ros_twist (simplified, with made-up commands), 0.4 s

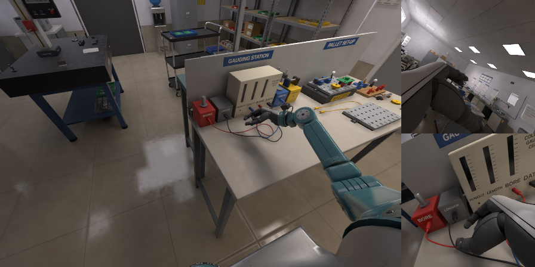R 549 -431 91, 33 80 -50, 88 -45 -13, 13, tips 15 27 124, 15 66 126, 6 44 74. L 142 417 633, 99 12 -4, 10 -92 -37, 96, tips 15 12 123, 21 -106 124, 4 -106 125. Base. Head -22 45. Camera 134 -31 543, 66 -27 -71, -38 -93 0

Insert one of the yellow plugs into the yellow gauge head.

right_twist: {linear: {x: -0.012, y: 0.003, z: 0.000}, angular: {x: -0.38, y: -0.12, z: 0.34}}
right_gripper: {position: 0.013}
right_thumb: {thumb_x: 0.000, thumb_y: 0.000, thumb_z: 0.000}
right_index: {index_x: 0.000, index_y: 0.000, index_z: 0.000}
right_middle: {middle_x: 0.000, middle_y: 0.000, middle_z: 0.000}
left_twist: {linear: {x: 0.000, y: 0.000, z: 0.000}, angular: {x: 0.00, y: 0.00, z: 0.00}}
left_gripper: {position: 0.096}
left_thumb: {thumb_x: 0.000, thumb_y: 0.000, thumb_z: 0.000}
left_index: {index_x: 0.000, index_y: 0.000, index_z: 0.000}
left_middle: {middle_x: 0.000, middle_y: 0.000, middle_z: 0.000}
cmd_vel: {linear: {x: 0.000, y: 0.000}, angular: {z: 0.000}}
head: {pan: 0.00, tilt: 0.00}
